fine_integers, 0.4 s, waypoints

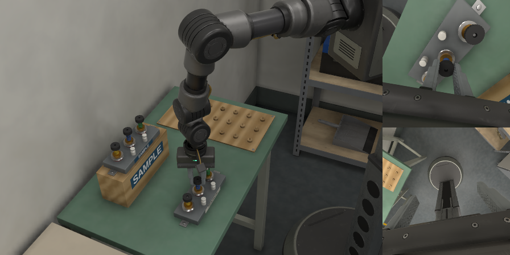R 305 -80 478, 0 0 -100, 0 -100 0, 110. L 55 657 74, 0 0 -100, 42 91 0, 25. Base. Camera -889 1000 1125, 72 -26 -64, -37 -93 -5
30516,-8036,47837,31402,7,3,11000,5533,65722,7440,-6764,-30665,56,2535,0,0,0

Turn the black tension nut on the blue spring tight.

30546,-8130,47818,31411,10,-1,11000,5547,65504,7506,-19994,-24293,81,1791,5,-2,4
